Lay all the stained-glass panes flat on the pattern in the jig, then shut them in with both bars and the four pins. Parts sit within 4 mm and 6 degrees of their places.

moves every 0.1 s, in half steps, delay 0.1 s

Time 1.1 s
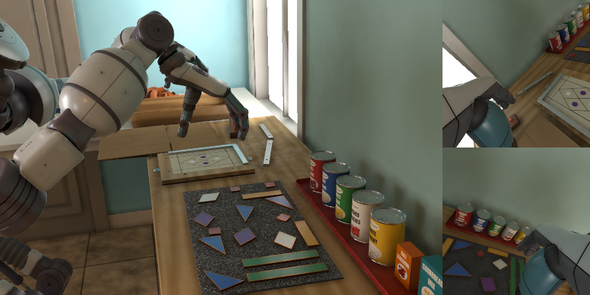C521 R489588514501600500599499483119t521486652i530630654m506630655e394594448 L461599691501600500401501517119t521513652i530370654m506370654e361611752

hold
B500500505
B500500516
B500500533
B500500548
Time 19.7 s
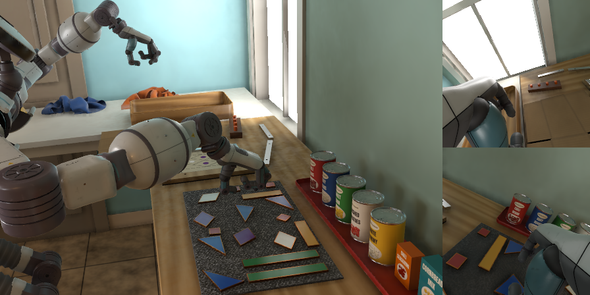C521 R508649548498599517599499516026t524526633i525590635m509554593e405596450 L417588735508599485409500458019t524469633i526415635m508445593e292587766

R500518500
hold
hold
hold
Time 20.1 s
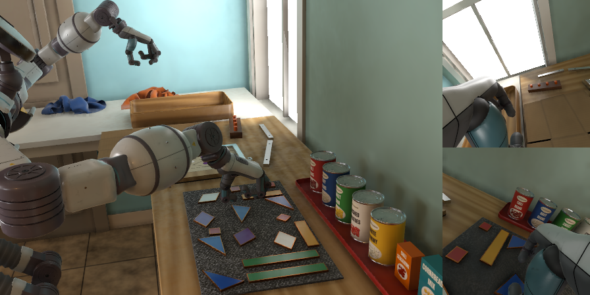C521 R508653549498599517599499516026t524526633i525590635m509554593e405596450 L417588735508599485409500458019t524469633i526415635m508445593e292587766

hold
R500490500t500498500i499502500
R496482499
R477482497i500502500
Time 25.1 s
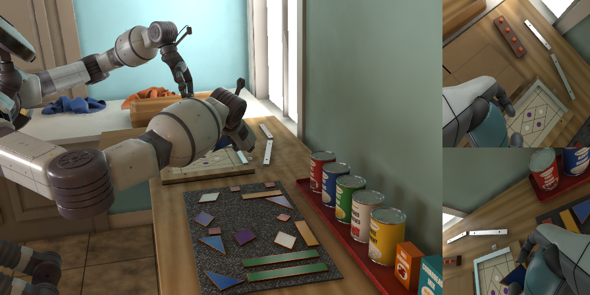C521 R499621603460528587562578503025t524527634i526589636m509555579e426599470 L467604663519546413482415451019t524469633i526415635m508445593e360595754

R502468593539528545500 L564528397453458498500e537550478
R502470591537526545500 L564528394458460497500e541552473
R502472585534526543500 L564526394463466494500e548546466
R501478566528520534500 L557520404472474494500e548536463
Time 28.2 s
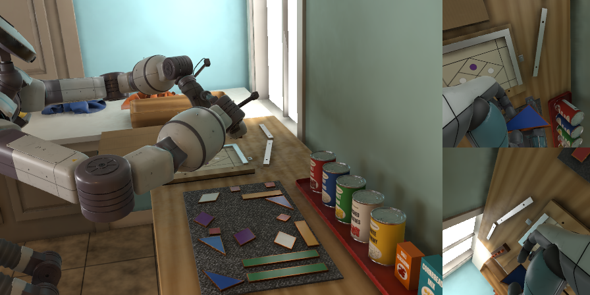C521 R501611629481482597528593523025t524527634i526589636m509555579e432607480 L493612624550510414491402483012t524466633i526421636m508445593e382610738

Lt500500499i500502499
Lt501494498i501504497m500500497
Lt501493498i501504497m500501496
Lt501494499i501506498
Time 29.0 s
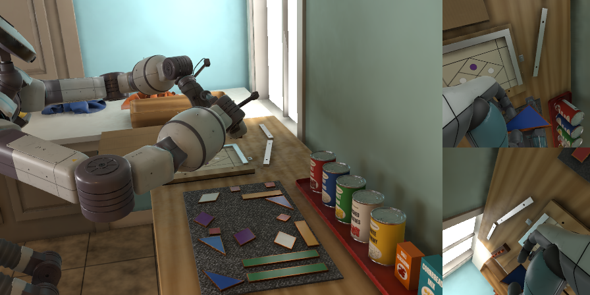C521 R501611629481482597528593523025t525527634i525589636m509555579e432607480 L493612624550510414491402483009t524464633i527423635m509446586e382610738

Lt501491497i502509496m500500496
L500500500m499505499
Lm499505499
Lm499504500
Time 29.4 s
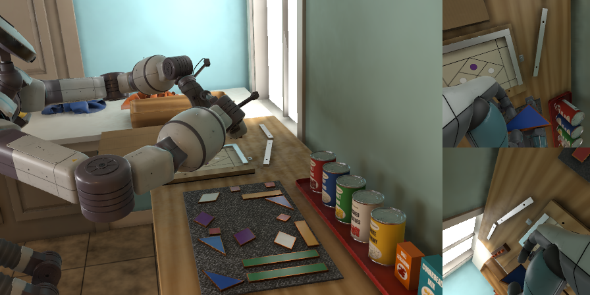C521 R501610629481482597528593523025t525527634i525589636m509555579e432607480 L493612624550510414491402483007t524464633i527424635m508450583e382610738

Lm500503502
Li501509496
Lm500502503
hold
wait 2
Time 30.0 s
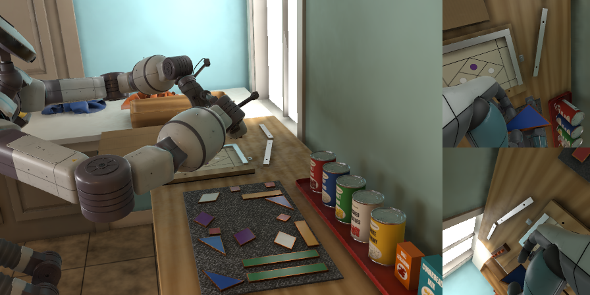C521 R501611629481482597528593523025t525527634i525589636m509555579e432607480 L493612624550510414491402483005t524464633i526424635m508453586e382610738

hold
Rt501511496i502489496
Rt501500500i500499500
Rt500499500i500501500
hold
Rt500498500i500502500
Rt499496500i499504499m500499505
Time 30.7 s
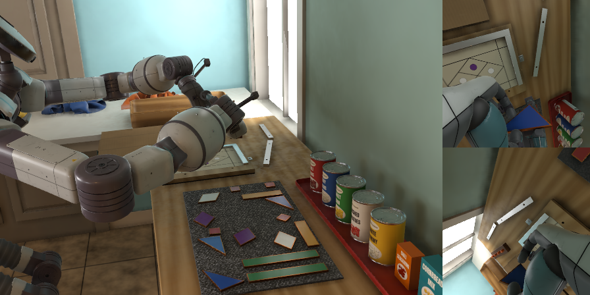C521 R501610629481482597528593523026t525526634i525590636m509555579e432607480 L493612624550510414491402483005t524464633i526424635m508453586e382610738

Rt499497499m500498509
Ri500502499m500499511
R501500496
R501502487m500501505
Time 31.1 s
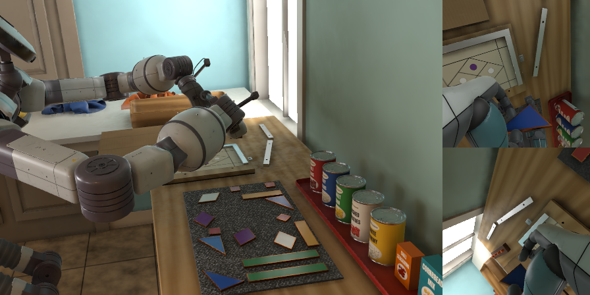C521 R501610629481482597527593522030t524523633i524593635m509554590e432607480 L493612624550510414491402483005t524464633i526424635m508453586e382610738

R506506469 L500500500501500499500
R510510448500502500500m500500502 L499502501503500500500
R509514426494504503500e468488453 L497508508514504503500
R502516408484508504500 L496516518530508507500
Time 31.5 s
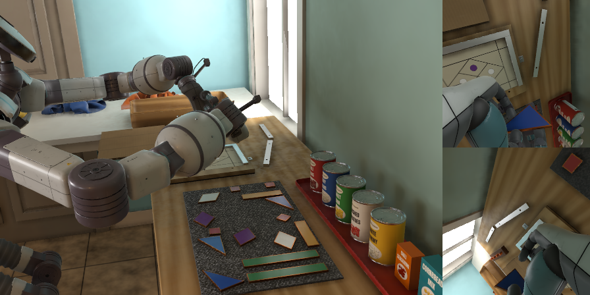C521 R502613619483484597527594521030t524523633i525593635m509554592e428607474 L493613625549514414491403479005t524464633i526424635m508453586e383609738

R496514394475512506500 L493524530544510510500
R492520384466516508500 L490532535555512513500e530432482
R489518378460520511500 L490536538562514517500e535424473
R489520376459522513500 L491538537565514517500e541428462
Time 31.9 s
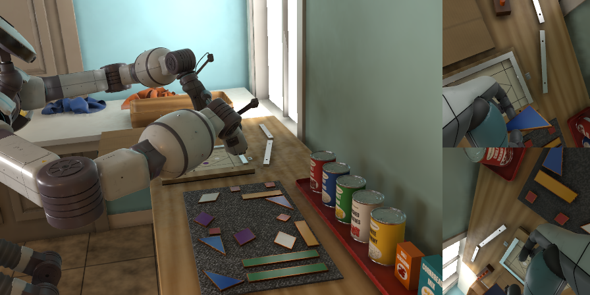C521 R501618595495505600522597496030t524523633i525593635m509554593e417598460 L490621632539548421496416446005t524464633i526424635m508453586e388596735

R489520376459520513500 L491538537566514516500e543436458
R489524378458520511500 L490542535568514517500e544444454
R489524378458520511500 L491544534568514517500e545446446
R492520378458522511500 L493542532566516516500e546446441
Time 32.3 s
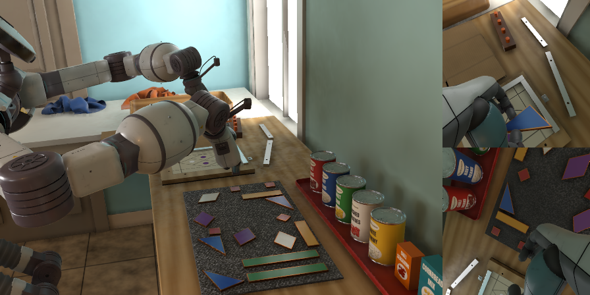C521 R500624568509533594511593466030t524523633i525593635m509554593e406591450 L488631641524583449497449414005t524464633i526424635m508453586e396585726

R491522380456522513500 L490546532565514517500
R491522380456520513500 L490556530564514516500e544454434
R492522381456520513500 L493564524555512513500e536438437
R492524381458522514500 L494570520541508510500e530444442
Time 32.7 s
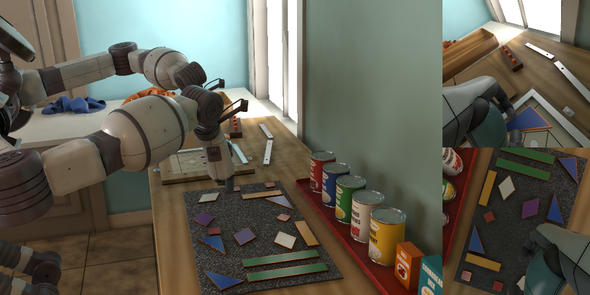C521 R498629542519560577496579439030t524523633i525593635m509554593e400588446 L485643649511599487490488401005t524464633i526424635m508453586e404574714

R493524383459522513500 L496562513525504506500e523474458
R493522383458522511500 L497542506511502503500e511504483
R493524385456522513500 L499520501e506510494
R493524385456522513500 L499508501
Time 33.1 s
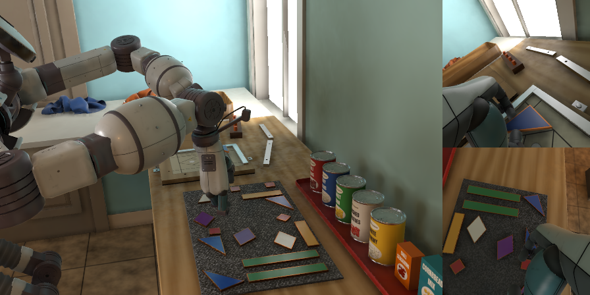C521 R497635515524581553479558421030t524523633i525593635m509554593e397587444 L485653651508600499489500401005t524464633i526424635m508453586e407572709

R493528383456522513500
R495528381456522513500
R496528383456522513500e506498503
R495528384456522513500e507496504
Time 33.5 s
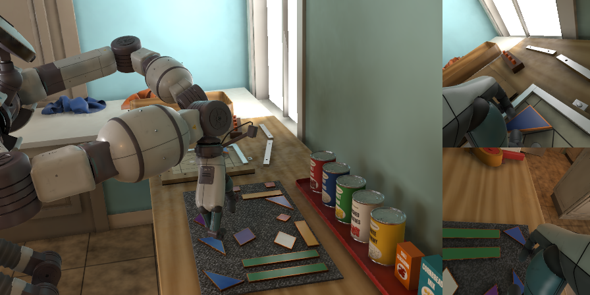C521 R495642489522595523462530413030t524523633i525593635m509554593e397588444 L485653651508600499489499401005t524464633i526424635m508453586e407572709

R496530388458520511500
R496536394460520511500
R498546418469516508500
R499558450480510506500
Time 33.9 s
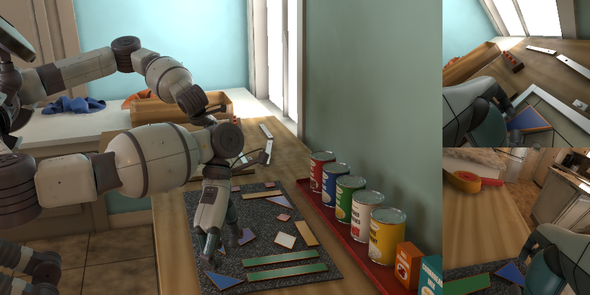C521 R494649466516599495448504415030t524523633i525593635m509554593e398590444 L485653651508600499489499401005t524464633i526424635m508453586e407572709

R500554477489504503500
R500536492
R501518499
R500506500499500499500
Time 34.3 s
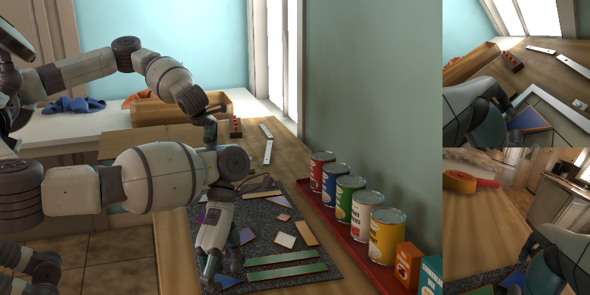C521 R494657463514599490447499415030t524523633i525593635m509554593e399592445 L485653651508600499489499401005t524464633i526424635m508453586e407572709

hold
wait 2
L500502500
R500500500 L500506500501500499500
L500512500500498497500
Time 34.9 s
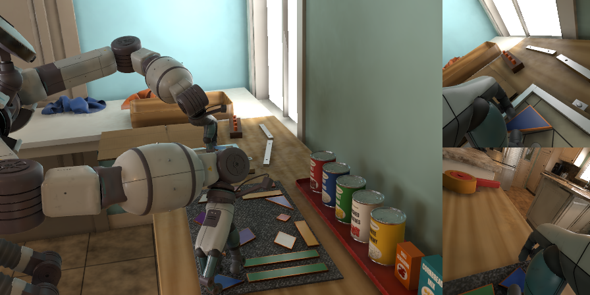C521 R494657463515598490447499415030t524523633i525593635m509554593e399592445 L485653651508600499489500401005t524464633i526424635m508453586e407573709

L497518500499496496500
L497514500
L499508501
L500502500501500499500
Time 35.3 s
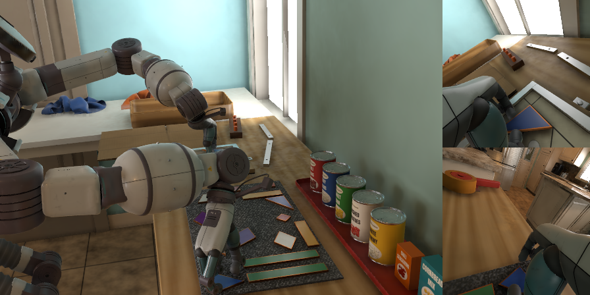C521 R494658463515598490447499415030t524523633i525593635m509554593e399592445 L484656651510599498490499400005t524464633i526424635m508453586e407575709

L500502500
hold
hold
Re500490500
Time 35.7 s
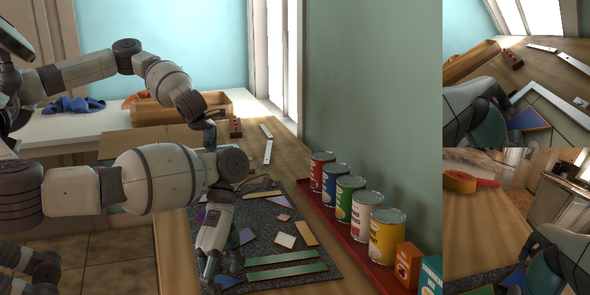C521 R494658463515598490447499415030t524523633i525593635m509554593e399592445 L484657651510599499490500400005t524464633i526424635m508453586e407575709

Re501482501
Re501478501
Re506478503
Re501480501
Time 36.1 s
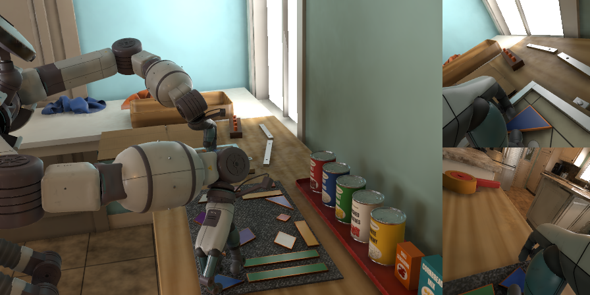C521 R494657463515598490447499415030t524523633i525593635m509554593e400588446 L484657651510599499490500400005t524464633i526424635m508453586e407575709

Re503480503 Le501500499
Re504476504 Le500498500
Re503478506
Re503476506
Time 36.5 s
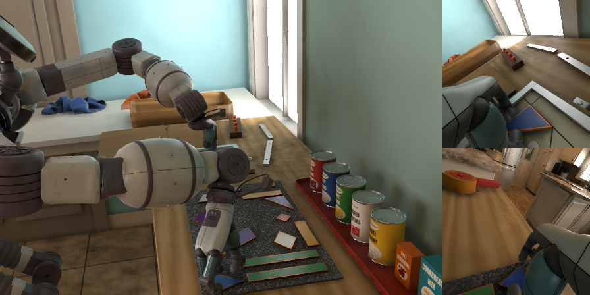C521 R494658463515598490447499416030t524523633i525593635m509554593e400583446 L484657651510599499490500400005t524464633i526424635m508453586e407575709

hold
hold
hold
hold
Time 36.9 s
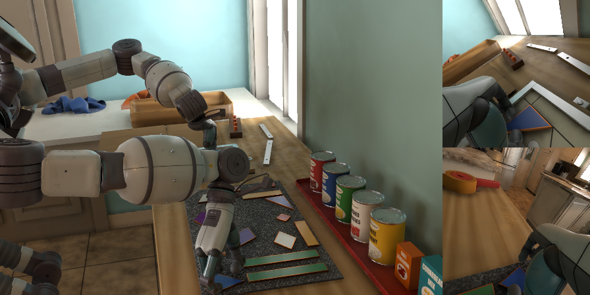C521 R494657463515598490447499415030t524523633i525593635m509554593e400581447 L484657651510599499490500400005t524464633i526424635m508453586e407575709

R500504500
R501508501
R501510501
R501510501
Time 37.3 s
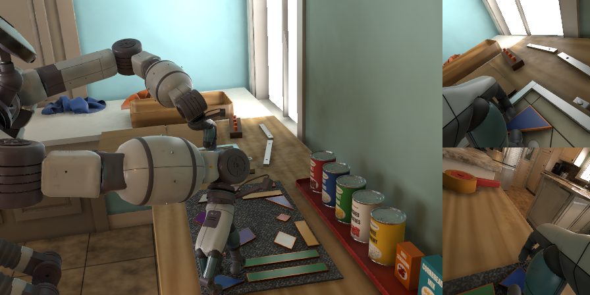C521 R494659463515598490447499416030t524523633i525593635m509554593e401581447 L484657651510599499490500400005t524464633i526424635m508453586e407575709

R499506501
hold
R500500500
hold
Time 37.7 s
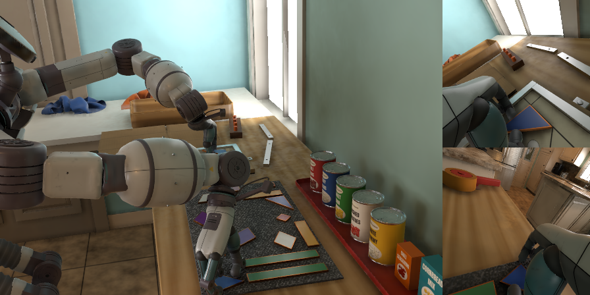C521 R494660463515598490446499416030t524523633i525593635m509554593e401582447 L484657651510599499490500400005t524464633i526424635m508453586e407575709

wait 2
Rt500504500i500496500 Lt501496498i501505498
Rt500505500i501495500 L500502500t499500500i500501500
Lt500501500i500499500
Rt500504500i501495500
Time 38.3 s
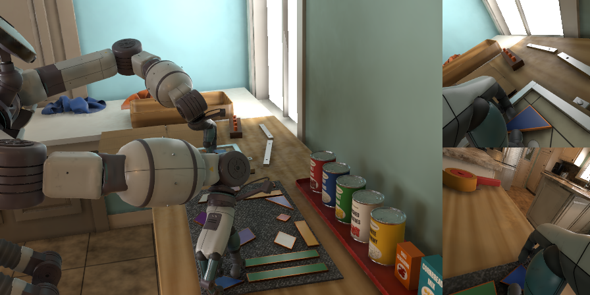C521 R494660463515598490447499416025t524527633i525589635m509554593e401582447 L484657651510599499490500400006t524465633i526423636m508453586e407575709

Rt500503499i500496499 Lt500501500i500499500
Rt500510497i501489496m500500497 L500500500t500502500i500499500
Rt502518494i503482493m500499496 L500494500t500506501i499495499
Rt502520493i504481492 L500486500t501507499i499490499m500496504e499488499
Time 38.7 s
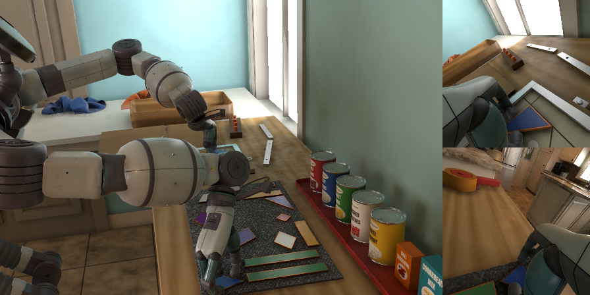C521 R494660463515598490447499416025t524527634i525589635m509554591e401582447 L484657651510599499490500400009t524467634i526422636m508453586e407575709

Rt502521493i504479492m500500496 L500472500t501504499m501496504e494480503
Rm500500496 L500464500t500500499i499496500m501495504e493478504
Rm500500496 L500470500t500497500m500496503e496480501
Rm500500496 L500480500m500497503e496488501
